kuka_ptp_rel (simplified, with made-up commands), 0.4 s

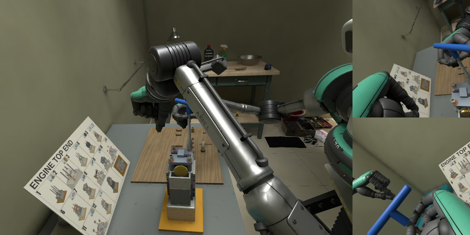R joints 52 33 -37 91 124 -51 28, 515 8 362, -46 89 1, 89 46 0, 0, tips 18 38 105, 19 55 107, 7 43 64, -10 41 57, -22 41 52. L joints 95 48 -59 90 93 -75 -3, 559 147 411, 11 -11 -99, -69 71 -16, 0, tips 14 -41 124, 17 -52 126, 6 -43 69, -10 -41 61, -21 -40 55. Torso joints 279. Base. Camera 381 549 646, 28 -85 -44, -96 -29 -4

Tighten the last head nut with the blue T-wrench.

R: PTP_REL {A1 2.08, A2 -0.73, A3 -0.88, A4 0.86, A5 -2.70, A6 3.66, A7 3.24}
R: SET_middle({middle_x 0.0, middle_y 1.0, middle_z -0.5})
R: SET_ring({ring_x -0.6, ring_y 2.5, ring_z -1.5})
L: SET_middle({middle_x 0.0, middle_y 0.0, middle_z -1.3})
